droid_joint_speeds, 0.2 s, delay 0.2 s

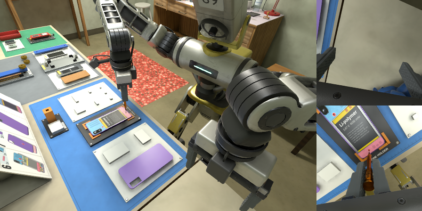R joints 140 42 -122 120 -57 78 95, 350 -161 97, 0 0 -100, -53 -85 0, 13. L joints 133 44 -114 88 -60 99 -141, 450 250 177, 0 0 -100, 0 100 0, 110. Torso joints 233. Base. Camera 661 275 523, -56 -49 -66, -68 73 4

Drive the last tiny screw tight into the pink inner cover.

[-0.31, 0.14, 0.38, -0.01, -0.16, 0.24, -1.89, 1.00, 0.00, 0.00, 0.00, 0.01, 0.00, 0.00, 0.00, 0.00, 0.001, 0.000, 0.000, 0.00]
